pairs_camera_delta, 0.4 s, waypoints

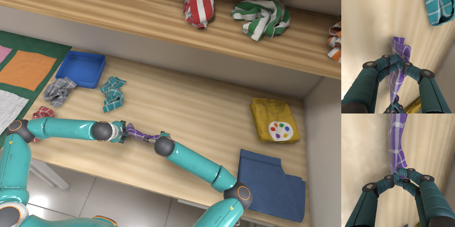R -33 129 1067, -5 6 100, 20 -98 7, 0, tips 0 -4 142, 12 6 144, -12 -3 141. L -213 84 1084, 13 9 99, 21 -98 6, 0, tips 0 5 142, 12 -5 144, -12 -7 145. Base. Camera 1842, 6 -53 -84

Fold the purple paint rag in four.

R: position x=-9 y=+45 z=+7 rotation rx=+1.7 ry=+0.5 rz=-0.2 thumb thumb_x=+0 thumb_y=+21 thumb_z=-14 index index_x=+0 index_y=-19 index_z=-9 middle middle_x=+0 middle_y=-9 middle_z=-5 | L: position x=-8 y=+45 z=+8 rotation rx=+2.1 ry=+0.2 rz=+0.0 thumb thumb_x=+0 thumb_y=-21 thumb_z=-13 index index_x=+0 index_y=+17 index_z=-9 middle middle_x=+0 middle_y=+19 middle_z=-10 | base forward=+0 left=+0 turn_left=+0.0
